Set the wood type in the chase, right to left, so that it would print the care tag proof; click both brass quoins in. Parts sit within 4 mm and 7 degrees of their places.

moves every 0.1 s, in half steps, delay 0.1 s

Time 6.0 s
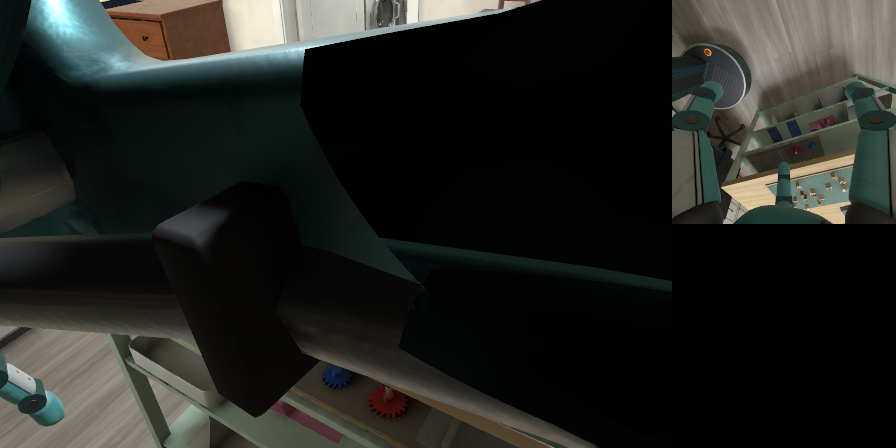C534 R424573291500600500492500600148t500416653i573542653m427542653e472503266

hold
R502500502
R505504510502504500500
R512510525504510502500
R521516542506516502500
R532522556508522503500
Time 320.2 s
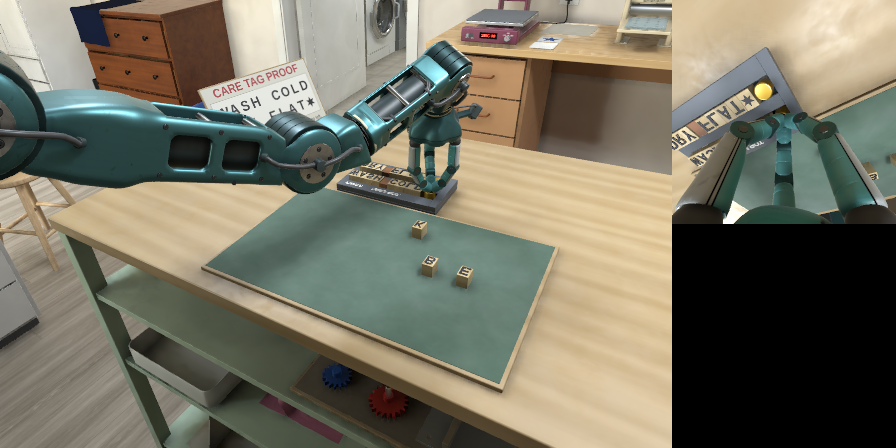C534 R538612447500600500495500400000t500494653i506503653m494504653e483568393

R515490526502528499500t500512494i486492491m514492492
R521494536502538499500
R522498534503536498500
R516500525502528496500t500510494i487493492m512493492
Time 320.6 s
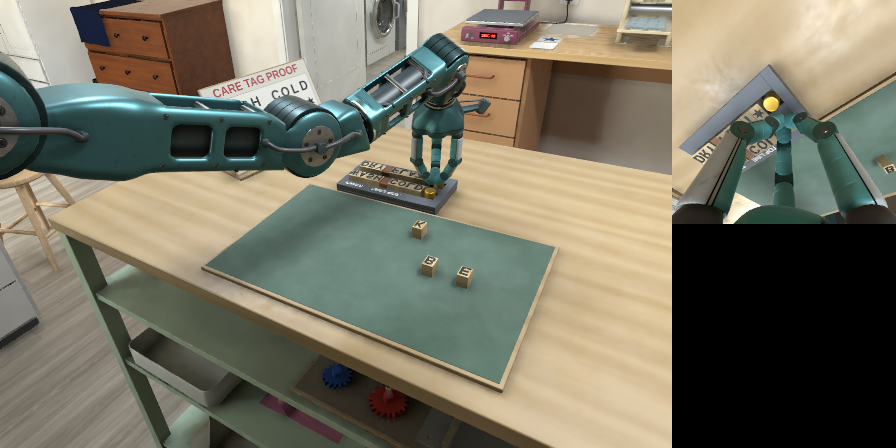C534 R541611452501600501476501403000t500493653i506504654m494504653e484562397

R510500515502516496500t500510495i488493493m512493493
R505500508503508498500t500509496i490494494m510494494
R502504503502504499500t500505498i495497497m505497497
R501510502t500504497i495497497m504498497
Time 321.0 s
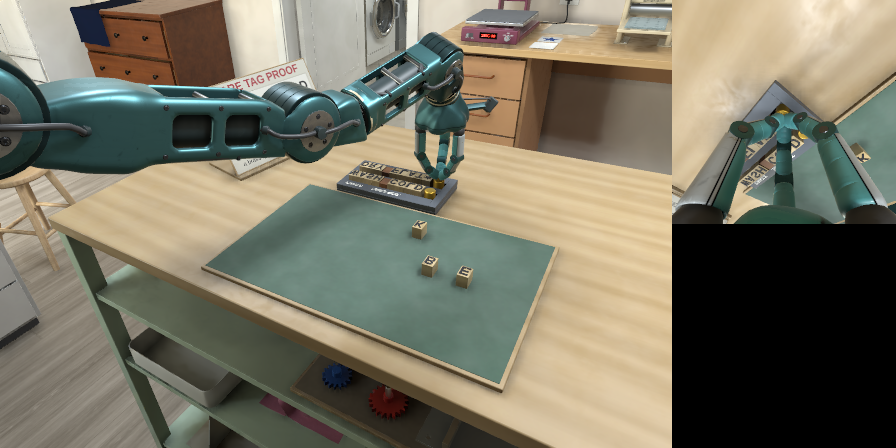C534 R544611456502600502462503407000t500493654i506504654m494504653e483559399

R500514500t500504497i495497497
R500516500t500505497m505497497
R499518498i494496497m506496497
R498524501
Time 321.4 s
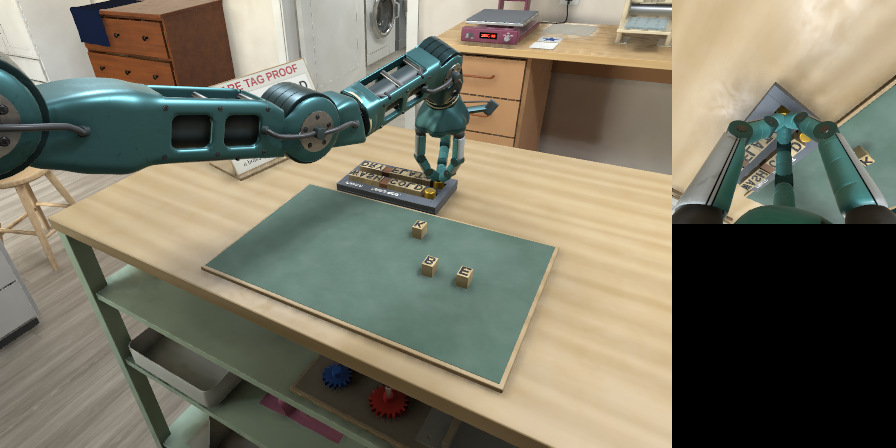C534 R544612456503600502462503408000t500493653i507504653m493504653e483560399

R500528500
R498530501t500509496i489494494m511494494
Rt500513493i484491490m516491490
Rt500513493
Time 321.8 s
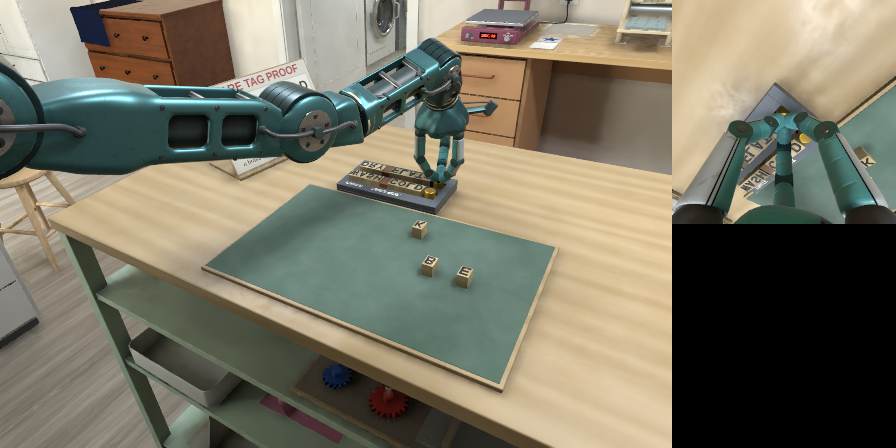C534 R544612456504600503462504408000t500493653i506504653m493504653e483560399

R498530501t500513493
Ri484491490m516491490
hold
R499520503e497496499
R499504503e497480499
R498482501e497470499
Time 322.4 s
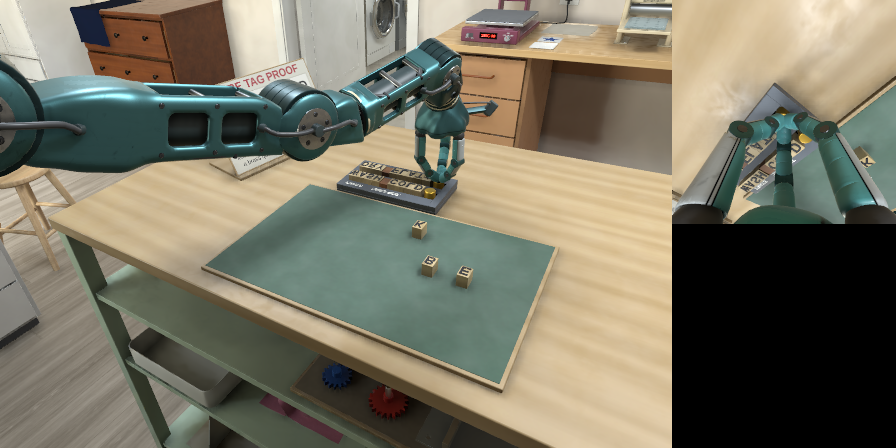C534 R544612456503600502462503408000t500493653i506503653m494504653e483559399

R498458501t500514493e499462498
R499448498e500458500
R499454498e500460500
R500466500e500464500
